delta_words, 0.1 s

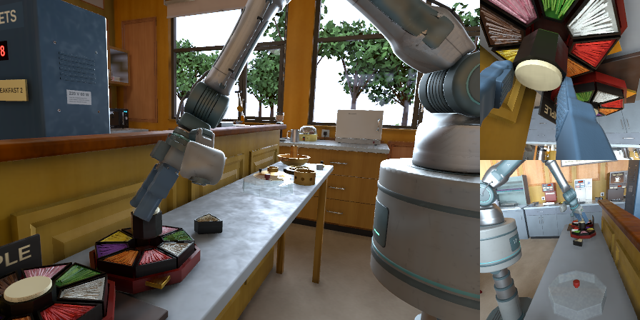R -179 190 541, -45 83 -32, 46 -9 -88, 55. Base. Camera 309, 0 15 99, 100 -3 0

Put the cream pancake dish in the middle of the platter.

R left 1 down 6 near 5 ccw 1 close 4 B500500500
